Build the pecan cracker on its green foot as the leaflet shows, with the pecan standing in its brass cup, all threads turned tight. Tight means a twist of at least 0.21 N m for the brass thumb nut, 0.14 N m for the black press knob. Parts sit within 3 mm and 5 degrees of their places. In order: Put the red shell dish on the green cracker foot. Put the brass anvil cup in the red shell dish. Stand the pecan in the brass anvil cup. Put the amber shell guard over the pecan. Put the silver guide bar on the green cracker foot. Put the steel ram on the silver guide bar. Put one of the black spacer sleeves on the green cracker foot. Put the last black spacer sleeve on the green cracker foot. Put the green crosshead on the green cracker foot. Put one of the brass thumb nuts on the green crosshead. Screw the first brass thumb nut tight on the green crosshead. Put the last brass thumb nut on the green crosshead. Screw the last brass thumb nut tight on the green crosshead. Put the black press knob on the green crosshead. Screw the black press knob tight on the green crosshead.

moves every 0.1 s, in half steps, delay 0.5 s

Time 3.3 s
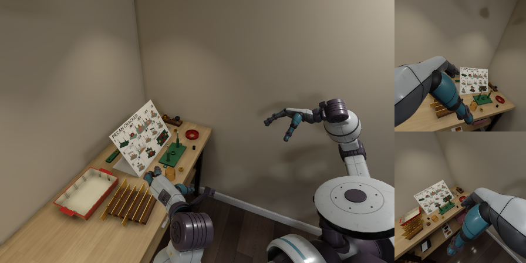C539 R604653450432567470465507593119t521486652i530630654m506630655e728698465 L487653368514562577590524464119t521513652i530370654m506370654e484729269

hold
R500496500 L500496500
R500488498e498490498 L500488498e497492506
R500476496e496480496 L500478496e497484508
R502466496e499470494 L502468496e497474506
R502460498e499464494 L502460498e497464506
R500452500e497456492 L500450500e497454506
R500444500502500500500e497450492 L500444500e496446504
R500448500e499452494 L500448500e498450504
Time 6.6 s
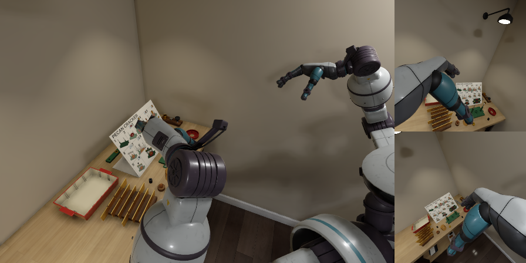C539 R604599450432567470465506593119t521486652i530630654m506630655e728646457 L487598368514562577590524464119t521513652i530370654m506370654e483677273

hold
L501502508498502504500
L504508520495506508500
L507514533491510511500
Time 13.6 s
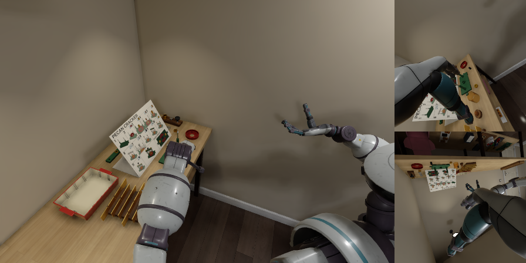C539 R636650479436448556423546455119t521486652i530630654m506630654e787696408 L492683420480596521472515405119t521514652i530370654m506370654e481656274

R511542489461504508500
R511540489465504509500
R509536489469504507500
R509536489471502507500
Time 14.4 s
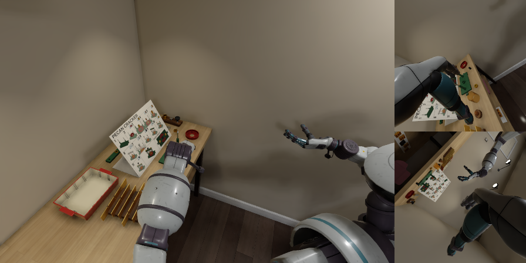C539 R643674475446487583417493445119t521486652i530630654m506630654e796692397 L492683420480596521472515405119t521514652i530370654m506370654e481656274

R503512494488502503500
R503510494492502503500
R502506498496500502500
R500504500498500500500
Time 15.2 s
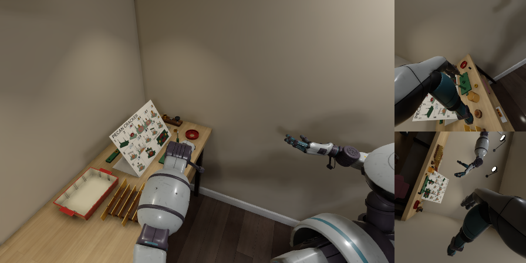C539 R646684472449506586416473452119t521486652i530630654m506630654e799691392 L492684420480596521472515405119t521514652i530370654m506370654e481656274

R500500502
R501498506498502502500
R501494510496504504500
R503490516493506505500
R504488524491508509500
R505486531487510511500
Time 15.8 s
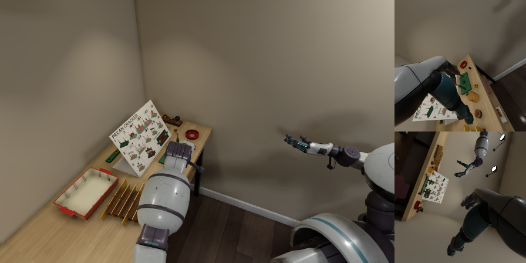C539 R646684472449507586416473453119t521486652i530630654m506630654e799691392 L492684420479596521472515405119t521514652i530370654m506370654e481656274

R507484535485512511500
R510484541483514512500
R510486543481516514500
R510488545477518514500
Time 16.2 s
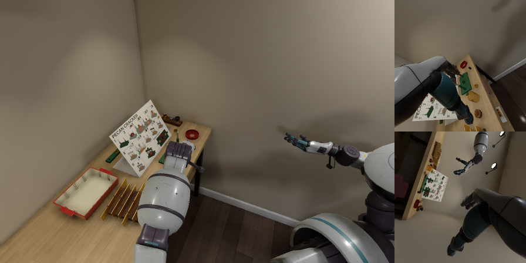C539 R646683474451508587415470456119t521486652i530630654m506630654e799691393 L492684420479596521472515405119t521514652i530370654m506370654e481656274

R512490547475518514500e486500523
R512494547473518512500e484504523
R510500545469518511500e481502526
R508502541467518509500e481498528
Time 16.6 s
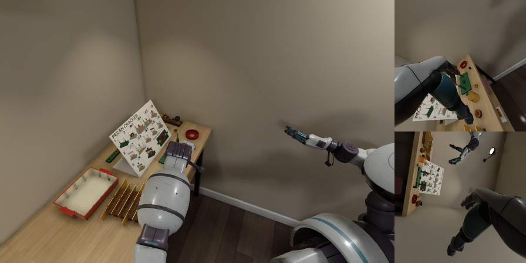C539 R648680482458514590415458467119t521486652i530630654m506630654e797691396 L492683420479596521472515405119t521514652i530370654m506370654e481656274

R507508537467518507500
R505510533465516507500
R502514524463514505500
R500516518464512503500
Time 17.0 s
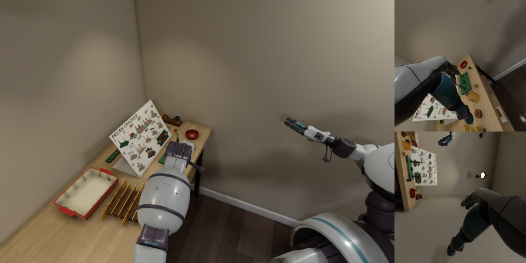C539 R651678492468528591417445488119t521486652i530630654m506630654e794691401 L492684420479596521472515405119t521514652i530370654m506370654e481656274

R499518510464510501500
R496518502464508499500
R494516495464506497500
R493516491464504495500
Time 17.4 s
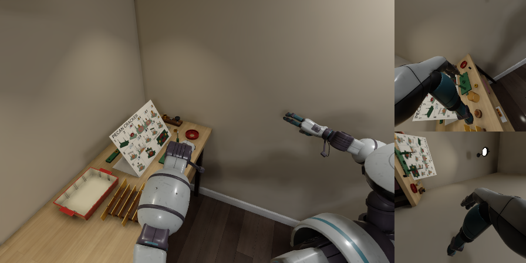C539 R653681500477549584421440514119t521486652i530630654m506630654e790690407 L492684420479596521472515405119t521514652i530370654m506370654e481656274

R493512485466502495500e485480527
R494510479470500493500e490476523
R496506478472500493500e488480521
R496506478474498494500e486484519
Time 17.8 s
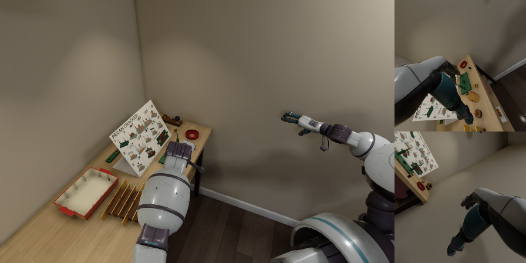C539 R653686502483570569424446535119t521486652i530630654m506630654e786688414 L492684420479596521472515405119t521514652i530370654m506370654e481656274

R496504480478498494500e488484517
R496502482480498494500e491486515
R496502482484498497500e489488513
R497500486488498497500e493492509
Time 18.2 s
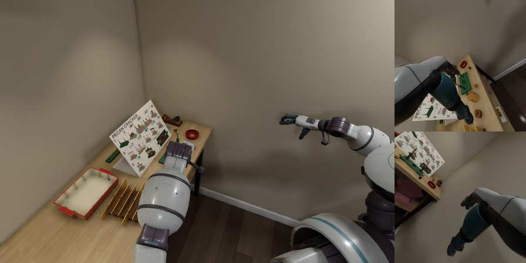C539 R651690498487586550422460549119t521486652i530630654m506630654e782684420 L492684420479596521472515405119t521514652i530370654m506370654e481656274

R499500490492498497500e495494506
hold
R500498498498500500500
hold
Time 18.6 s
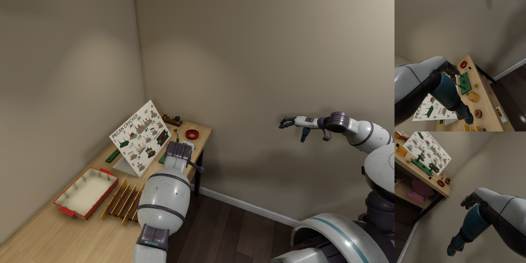C539 R651691493490593535420472553119t521486652i530630654m506630654e780681423 L492684420479596521472515405119t521514652i530370654m506370654e481656274

hold
hold
hold
B503503503
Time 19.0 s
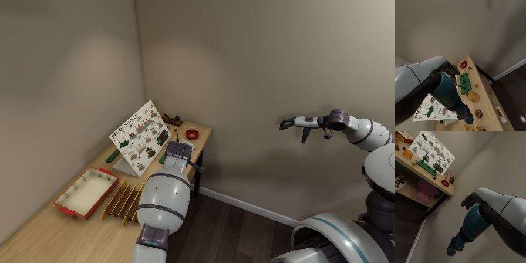C539 R650691490492595529419476554119t521486652i530630654m506630654e779680424 L492683420479596521472515405119t521514652i530370654m506370654e481656274

B508507507
B514512512
B519517517
B524521522
R496502502 L494504501500500500500 B528525525
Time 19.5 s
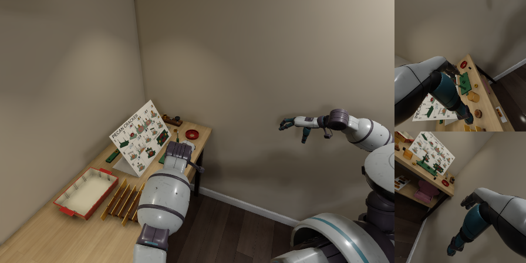C539 R650691490492595528419477554119t521486652i530630654m506630654e779680425 L492683420479596521472515405119t521514652i530370654m506370654e481656274

B531528529
B535531532
B538534535
B540536536
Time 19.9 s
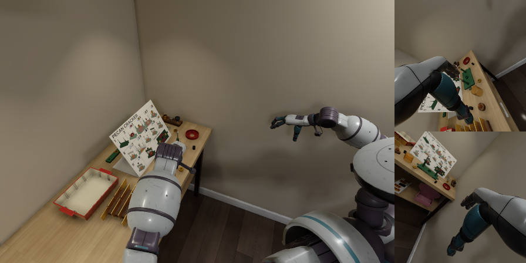C539 R635691494490595528417476551119t521486652i530630654m506630654e769680432 L480683417478595520476515404119t521514652i530370654m506370654e476655271

B541538538
B542539539
B542539539
B541538538
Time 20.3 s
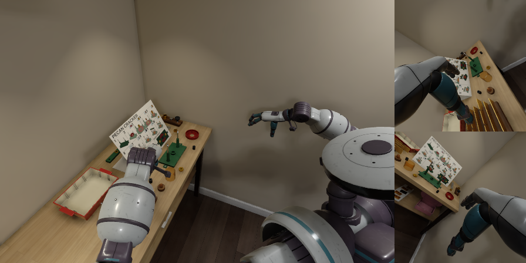C539 R601691500488595527413477543119t521486652i530630654m506630654e742680450 L454683410476595519485515402119t521514652i530370654m506370654e464655264

B540537538
B539536536
B537534534
B534531531
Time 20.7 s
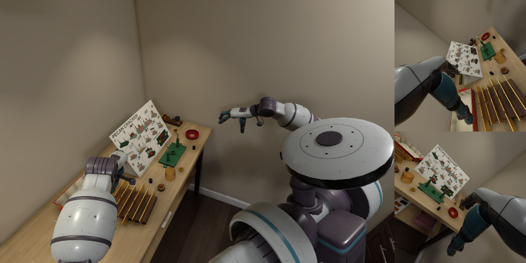C539 R556691504485596525408477533119t521486652i530630654m506630654e703680470 L420684397474595516496515401119t521514652i530370654m506370654e448655254

B530527528
B526523524
B522519520
B517515515
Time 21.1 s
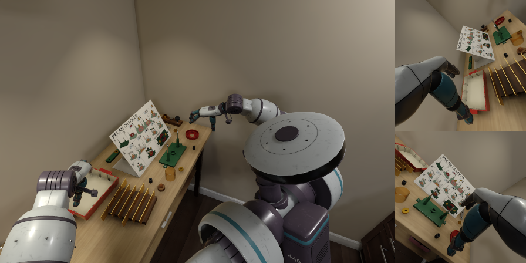C539 R514691503482596524405477522119t521486652i530630654m506630654e662680486 L390684381473595513507515401119t521514652i530370654m506370654e434655241

B512510510
B506505506
L506496501
hold
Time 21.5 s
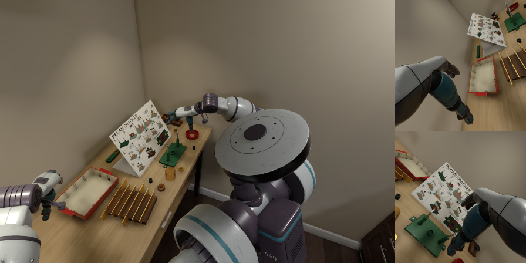C539 R483691498481596522404477514119t521486652i530630654m506630654e630680494 L370684367472595510515515402119t521514652i530370654m506370654e424655231

hold
hold
hold
hold
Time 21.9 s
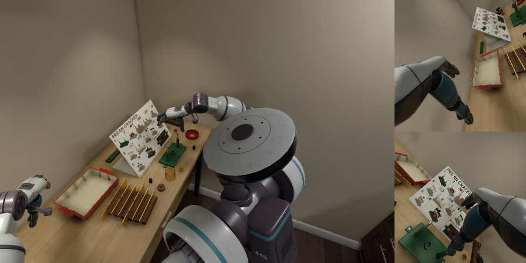C539 R472691497480596522403477512119t521486652i530630654m506630654e617680497 L363684362472596510518515403119t521514652i530370654m506370654e420655227

hold
hold
hold
Ri499500500m500494500
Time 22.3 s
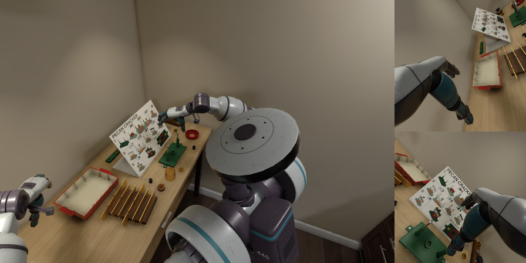C539 R473691497480595522403477512119t521486652i530630654m506630654e618680497 L364683362472595510518515403119t521514652i530370654m506370654e421655227

Ri496500500m500465495
Ri494500499m501436471
Ri493500499m502437449
Rm503462447
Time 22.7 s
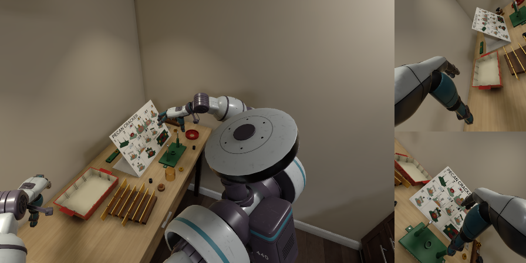C539 R473691497480595522403477512119t521486652i530630654m506630654e618680497 L364683362472595510518515403119t521514652i530370654m506370654e420656227

Rm502487467
hold
Rm500499496
Rt500502501i500497501
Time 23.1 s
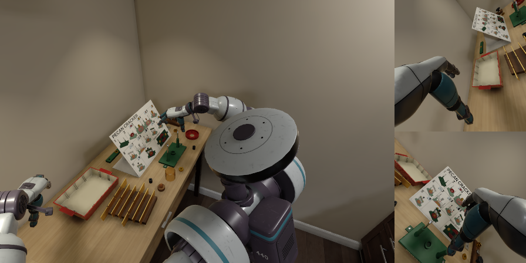C539 R473691497480595522403477512097t521486652i525629653m506578638e618680497 L364684362472595510518515403119t521514652i530370654m506370654e420656227

R508512517500498498500i500498501
R521524538502496496500
R533538557502494496500
R542548572503492494500
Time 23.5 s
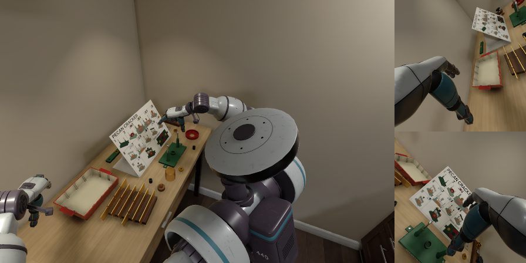C539 R473691497480595522403477512085t521486652i522630653m509555594e618680497 L364683362472595510518515403119t521514652i530370654m506370654e420656227

R547554579505492492500
R547554581505492492500
R545554580503492492500
R543552580501492492500
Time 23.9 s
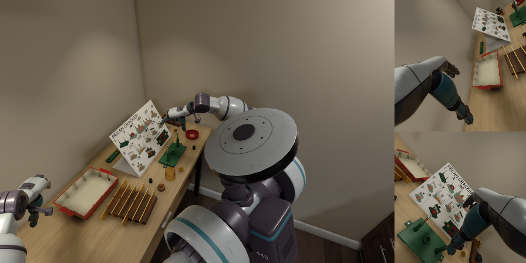C539 R475694500481596522403478510083t522488652i522628653m508555593e620679496 L364684362472595510518515403119t521514652i530370654m506370654e420655227

R545554580501492488500
R543554582501492486500e500498500
R541560578499492484500
R539564574498490482500
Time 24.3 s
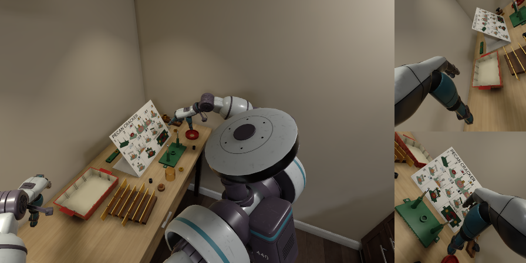C539 R486706519485596524401483502082t522488652i522628653m508555593e630677492 L364683362472595510518515403119t521514652i530370654m506370654e420655227

R536572566499492486500
R531574555
R521566536
R510548517
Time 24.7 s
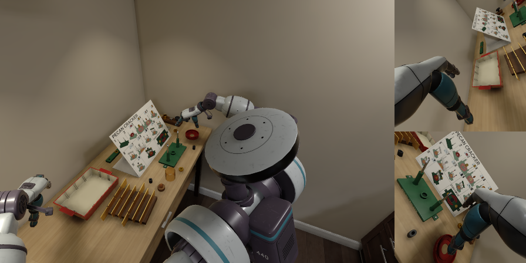C539 R495716535490597523400491497082t522488652i522628653m508555593e633676491 L364683362472595510518515403119t521514652i530370654m506370654e420655227

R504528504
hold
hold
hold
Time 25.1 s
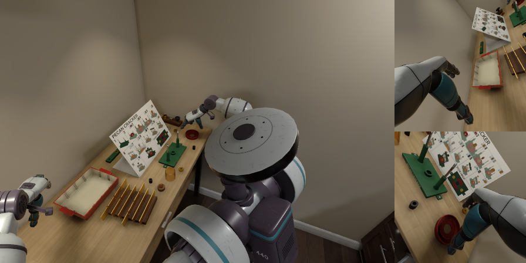C539 R504734550498598522400500491082t522488652i522628653m508555593e630680492 L364684362472595510518515403119t521514652i530370654m506370654e420655227

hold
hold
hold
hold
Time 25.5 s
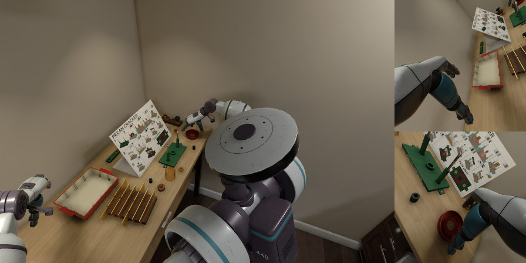C539 R504739551498597522400500492082t522488652i522628653m508555593e630682491 L364683362472595510518515403119t521514652i530370654m506370654e420655227

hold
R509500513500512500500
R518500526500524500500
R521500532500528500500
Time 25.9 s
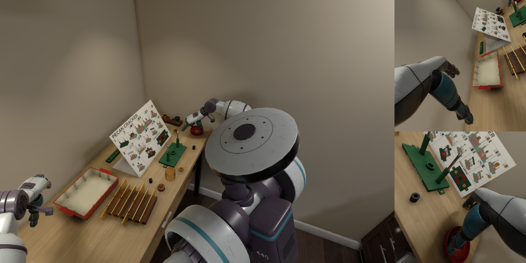C539 R505739551498597522400500492082t522488652i522628653m508555593e630682491 L364683362472595510518515403119t521514652i530370654m506370654e420655227

R523500534500530500500
R523500534502532500500
R521498534502532500500
R521498534502530500500e506488501
